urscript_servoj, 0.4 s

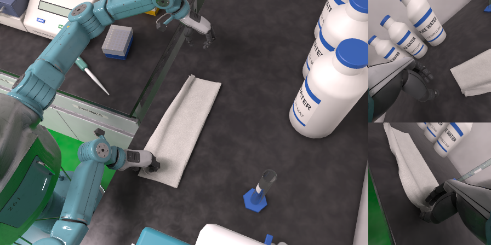R joints 101 -17 -94 87 -131 80 -100, 436 216 20, 0 0 -100, 88 48 0, 31, tips 15 24 125, 21 69 126, 4 70 126. L joints -34 82 74 83 82 -75 -1, 457 653 145, 0 0 -100, -97 -25 0, 30, tips 15 -24 124, 21 -70 125, 4 -69 125. Torso joints 158. Camera 730 -61 1037, -20 41 -89, 92 38 -4
servoj([1.7714, -0.3018, -1.6364, 1.5266, -2.2779, 1.3907, -1.7370]) # right
rq_move(174) # right
set_thumb([0.015, 0.024, 0.125]) # right
set_index([0.021, 0.069, 0.126]) # right
set_middle([0.004, 0.070, 0.126]) # right
servoj([-0.5959, 1.4280, 1.2881, 1.4507, 1.4345, -1.3165, -0.0207]) # left
rq_move(175) # left
set_thumb([0.015, -0.024, 0.124]) # left
set_index([0.021, -0.070, 0.125]) # left
set_middle([0.004, -0.069, 0.125]) # left
set_torso([0.158])

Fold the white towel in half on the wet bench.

servoj([1.7721, -0.3012, -1.6366, 1.5275, -2.2779, 1.3905, -1.7361]) # right
rq_move(214) # right
set_thumb([0.015, 0.032, 0.125]) # right
set_index([0.021, 0.061, 0.126]) # right
set_middle([0.004, 0.061, 0.126]) # right
